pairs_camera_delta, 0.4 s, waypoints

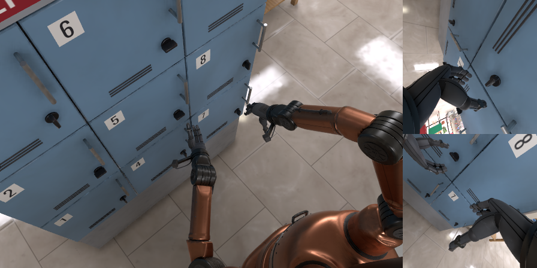R 196 -43 1223, 1 42 91, -64 -70 32, 81, tips 13 -10 103, 18 89 104, 3 90 105, -11 90 102. L -42 -24 1262, -26 -95 15, -12 -12 -99, 61, tips 12 -3 104, 18 -77 105, 3 -77 105, -11 -75 102. Camera 2059, -1 -41 -91

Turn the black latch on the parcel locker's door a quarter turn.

R: position x=+0 y=+0 z=+0 | L: position x=+36 y=+39 z=-18 rotation rx=+0.0 ry=+0.0 rz=+0.1 grip=-1 thumb thumb_x=+0 thumb_y=+0 thumb_z=+0 index index_x=+0 index_y=+1 index_z=+0 middle middle_x=+0 middle_y=+0 middle_z=+0 ring ring_x=+0 ring_y=+0 ring_z=+0
